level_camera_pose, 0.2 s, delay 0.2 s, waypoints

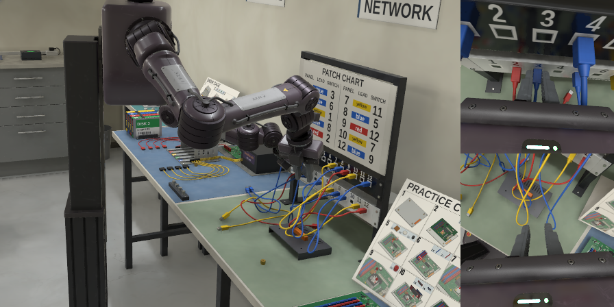R 226 522 1409, 21 91 37, 87 0 -49, 23. L 288 645 1765, 64 71 29, 42 0 -91, 13. Base. Camera 805, 1 31 95, 100 -4 0
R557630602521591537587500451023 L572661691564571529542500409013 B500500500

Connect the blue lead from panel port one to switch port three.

R557631602521591537587500451023 L572661691564572529541500409023
